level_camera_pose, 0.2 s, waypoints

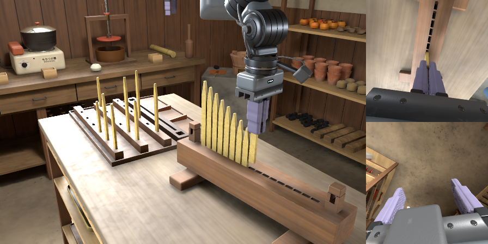R -69 183 2036, 0 100 0, 29 0 96, 94. L 157 301 685, 0 100 0, -77 0 -64, 6. Base. Camera 1376, 0 39 92, 100 1 0
R483546759500600500529500596094 L539575421500600500423500436006 B500500500

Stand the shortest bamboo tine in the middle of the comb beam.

L539576421500600499423500436000
